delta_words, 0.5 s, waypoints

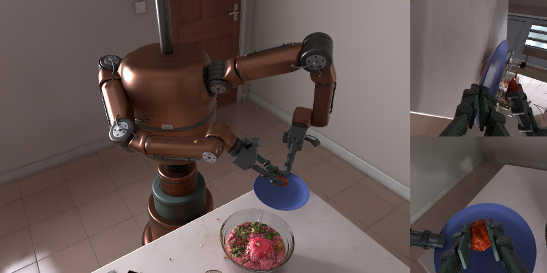R 244 782 832, 79 60 -15, -19 0 -98, 27. L 301 838 927, -37 40 -84, -16 -92 -37, 4. Camera 947, -1 59 81, 100 2 0

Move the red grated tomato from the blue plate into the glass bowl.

R left 133 down 5 near 158 tipaway 1 cw 14 tipleft 2 close 1 L up 1 tipnear 1 close 3
